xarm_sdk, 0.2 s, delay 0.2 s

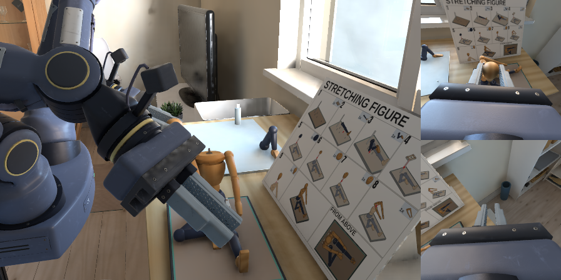R 392 -568 229, 65 -45 -61, -58 -82 -1, 17. L 378 -202 212, 87 -29 -40, -32 -95 0, 36. Base. Camera 317 -891 462, 18 91 -38, 98 -20 -2
right.set_servo_cartesian([392.3, -567.8, 228.8, -179.4, -52.1, -35.7])
right.set_gripper_position(131)
left.set_servo_cartesian([377.7, -201.8, 212.1, -179.9, -66.1, -18.5])
left.set_gripper_position(275)
base.move(0.0, 0.0, 0.0)

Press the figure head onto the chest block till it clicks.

right.set_servo_cartesian([392.9, -567.8, 228.6, -179.5, -52.1, -35.6])
left.set_servo_cartesian([436.7, -202.0, 204.6, -180.3, -66.4, -17.6])
left.set_gripper_position(213)
base.move(0.0, 0.1, 0.0)
